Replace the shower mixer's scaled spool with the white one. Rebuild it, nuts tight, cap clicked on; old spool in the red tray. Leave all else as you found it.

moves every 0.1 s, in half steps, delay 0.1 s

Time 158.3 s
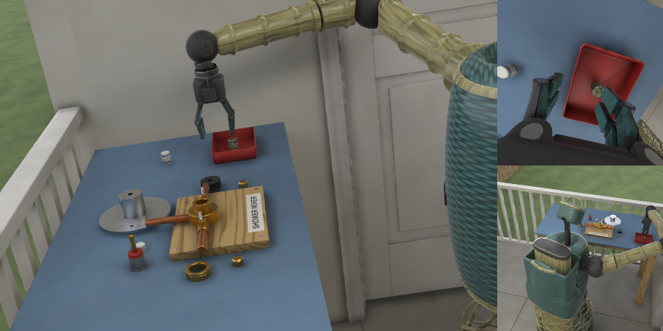C523 R454653687500600500600500501068e572592714

R399484490
R397488491
R399494490
R408500491
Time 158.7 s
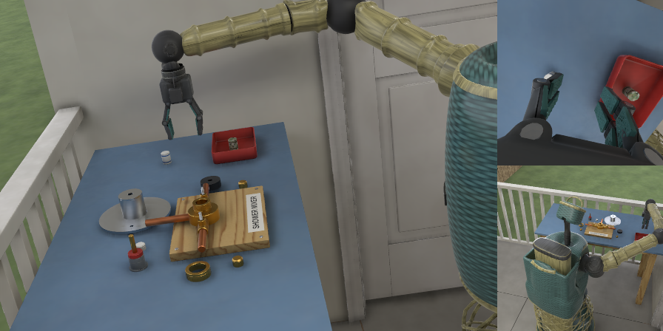C523 R435651685501600499600499501068e557591705

R426510493
R450514496
R477516500
R494510500
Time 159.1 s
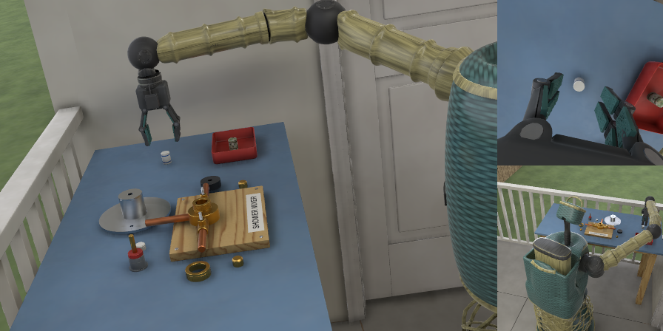C523 R421653684501600500600499501068e542594695

R500504500
hold
hold
hold
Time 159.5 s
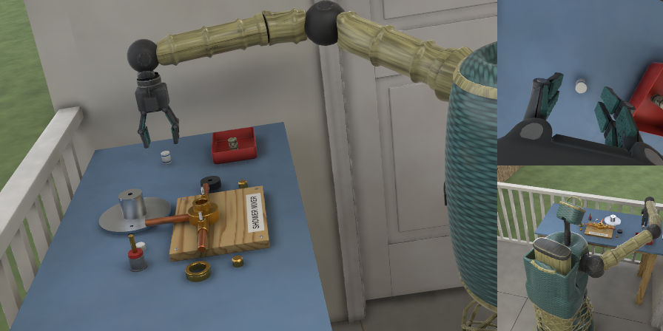C523 R421654684500600500600500501068e541595694

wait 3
R502500499
hold
R500500500
hold
hold
R502522499500500500470
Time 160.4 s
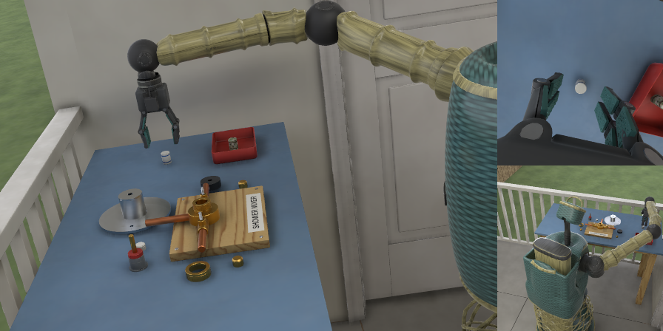C523 R421654684500600500600500501068e541595695

R502542499
R502548499
R501538497
R501520496
